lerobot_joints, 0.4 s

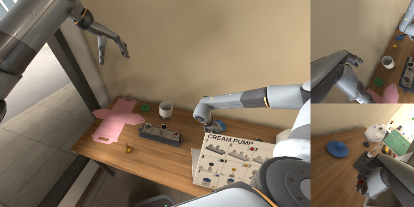R joints 81 86 -114 106 -109 81 -28, 392 -432 918, 1 -1 -100, -36 -93 1, 9, tips 17 33 123, 25 59 124, 6 60 124, -13 41 57. L joints 87 45 -41 81 95 -86 -6, 633 47 1334, 0 -1 -100, -48 88 0, 96, tips 17 13 122, 29 -106 123, 6 -107 125, -18 -107 121. Torso joints 744. Base. Camera 131 -19 1503, 71 -17 -69, -23 -97 0
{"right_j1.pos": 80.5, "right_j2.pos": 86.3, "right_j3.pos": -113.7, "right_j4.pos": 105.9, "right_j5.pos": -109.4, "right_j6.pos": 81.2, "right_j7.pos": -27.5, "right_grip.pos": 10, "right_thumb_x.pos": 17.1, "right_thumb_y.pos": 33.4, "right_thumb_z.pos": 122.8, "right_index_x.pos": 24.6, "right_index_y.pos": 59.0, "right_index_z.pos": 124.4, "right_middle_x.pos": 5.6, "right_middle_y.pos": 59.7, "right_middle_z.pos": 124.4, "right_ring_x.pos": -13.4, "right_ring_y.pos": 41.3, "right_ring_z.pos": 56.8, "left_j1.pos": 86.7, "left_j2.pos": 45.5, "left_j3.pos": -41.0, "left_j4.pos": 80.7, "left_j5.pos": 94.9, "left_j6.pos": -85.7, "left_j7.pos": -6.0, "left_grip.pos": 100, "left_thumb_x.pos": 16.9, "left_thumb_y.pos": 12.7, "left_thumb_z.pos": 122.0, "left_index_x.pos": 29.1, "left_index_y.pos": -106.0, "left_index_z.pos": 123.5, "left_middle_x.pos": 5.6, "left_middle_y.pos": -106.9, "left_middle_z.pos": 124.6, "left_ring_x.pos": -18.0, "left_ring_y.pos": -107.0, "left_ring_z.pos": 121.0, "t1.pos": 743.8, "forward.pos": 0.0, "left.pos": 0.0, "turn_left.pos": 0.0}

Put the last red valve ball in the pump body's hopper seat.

{"right_j1.pos": 86.2, "right_j2.pos": 75.7, "right_j3.pos": -111.4, "right_j4.pos": 107.5, "right_j5.pos": -106.3, "right_j6.pos": 87.0, "right_j7.pos": -25.6, "right_grip.pos": 0, "right_thumb_x.pos": 17.9, "right_thumb_y.pos": 44.6, "right_thumb_z.pos": 118.9, "right_index_x.pos": 24.6, "right_index_y.pos": 53.3, "right_index_z.pos": 122.5, "right_middle_x.pos": 5.6, "right_middle_y.pos": 54.0, "right_middle_z.pos": 122.4, "right_ring_x.pos": -13.3, "right_ring_y.pos": 42.2, "right_ring_z.pos": 56.5, "left_j1.pos": 86.7, "left_j2.pos": 45.5, "left_j3.pos": -41.0, "left_j4.pos": 80.7, "left_j5.pos": 94.9, "left_j6.pos": -85.7, "left_j7.pos": -5.9, "left_grip.pos": 100, "left_thumb_x.pos": 16.9, "left_thumb_y.pos": 12.7, "left_thumb_z.pos": 122.0, "left_index_x.pos": 29.1, "left_index_y.pos": -106.0, "left_index_z.pos": 123.5, "left_middle_x.pos": 5.6, "left_middle_y.pos": -106.9, "left_middle_z.pos": 124.6, "left_ring_x.pos": -18.0, "left_ring_y.pos": -107.0, "left_ring_z.pos": 121.0, "t1.pos": 743.5, "forward.pos": 0.0, "left.pos": 0.0, "turn_left.pos": 0.0}
